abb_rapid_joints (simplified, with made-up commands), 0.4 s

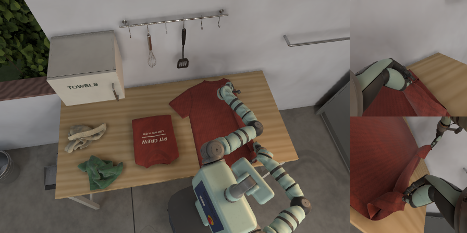R joints 90 9 -80 89 67 -65 45, 415 207 881, 26 -6 -96, 23 97 0, 0, tips 14 37 103, 17 48 105, 3 44 104. L joints 88 19 111 101 -9 -82 -6, 467 633 946, 53 -11 -84, -28 -96 -5, 0, tips 8 -43 100, 17 -44 104, 1 -50 106. Torso joints 222. Base. Camera -257 -79 2335, 18 43 -89, 92 -38 0
T_ROB_R: MoveAbsJ [90.3,9.1,-80.2,88.8,66.8,-65.5,44.9], v10, fine, tool0;
T_ROB_R: g_MoveTo 0.0;
T_ROB_R: Set_thumb [13.7,37.1,102.8];
T_ROB_R: Set_index [17.5,48.2,105.1];
T_ROB_R: Set_middle [2.9,44.3,103.5];
T_ROB_L: MoveAbsJ [88.4,19.2,111.1,100.8,-8.8,-82.0,-5.6], v10, fine, tool0;
T_ROB_L: g_MoveTo 0.0;
T_ROB_L: Set_thumb [8.5,-42.5,100.3];
T_ROB_L: Set_index [17.3,-43.9,103.7];
T_ROB_L: Set_middle [1.3,-49.9,105.8];
Set_torso [221.9];
Set_base [0.0,0.0,0.0];

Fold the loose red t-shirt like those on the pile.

T_ROB_R: MoveAbsJ [90.3,6.5,-83.5,91.0,56.8,-71.7,51.9], v40, fine, tool0;
T_ROB_R: Set_thumb [17.8,67.1,83.8];
T_ROB_R: Set_index [16.3,24.5,92.9];
T_ROB_R: Set_middle [3.8,37.3,99.3];
T_ROB_L: MoveAbsJ [86.4,23.7,119.6,101.1,7.5,-90.1,-12.3], v100, fine, tool0;
T_ROB_L: Set_thumb [17.1,-66.3,85.1];
T_ROB_L: Set_index [16.6,-26.5,93.5];
T_ROB_L: Set_middle [3.8,-36.0,98.8];
Set_base [-0.2,0.0,0.0];
